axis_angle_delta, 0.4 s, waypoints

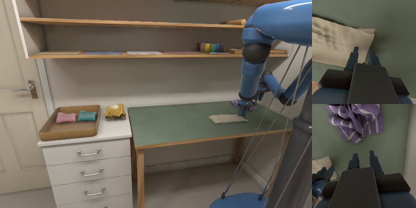R 576 -335 122, 14 0 -99, -1 -100 0, 31. L 499 -137 26, 0 7 -100, -2 -100 -7, 31. Base. Camera -646 844 620, 91 -20 -36, -21 -98 2

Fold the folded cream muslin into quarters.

right position: 0.0 -0.1 -0.1
left position: 0.0 0.0 -1.0; rotation: -0.56 -0.25 0.79 0.4
base: 0.0 0.0 0.0
